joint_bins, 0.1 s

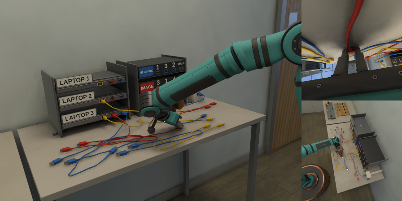R joints -41 10 109 -46 85 125, 613 269 17, 27 -72 -64, 94 35 -1, 16. Camera -329 789 471, 88 -37 -30, -40 -92 -5

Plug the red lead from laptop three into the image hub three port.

128 127 127 128 129 127 0
